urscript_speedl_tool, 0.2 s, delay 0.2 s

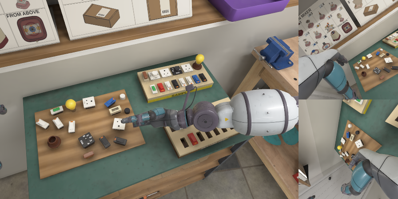R -33 615 338, -94 -21 -28, -31 86 40, 42, tips 22 15 153, 22 101 155, 8 54 93. L -327 450 198, 0 100 0, 35 0 -94, 119, tips 22 14 152, 30 -130 154, 6 -130 154. Base. Camera 862, 5 82 57, 100 -5 0

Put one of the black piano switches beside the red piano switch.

speedl(in_tool([0.114, 0.036, 0.049, 0.10, 1.04, 1.20]), a=5) # right
rq_move(165) # right
set_thumb([0.000, 0.000, 0.000]) # right
set_index([0.000, 0.000, 0.000]) # right
set_middle([0.000, 0.000, 0.000]) # right
speedl(in_tool([0.000, 0.000, 0.000, 0.00, 0.00, 0.00]), a=5) # left
rq_move(0) # left
set_thumb([0.000, 0.000, 0.000]) # left
set_index([0.000, 0.000, 0.000]) # left
set_middle([0.000, 0.000, 0.000]) # left
set_base([0.000, 0.000, 0.00])
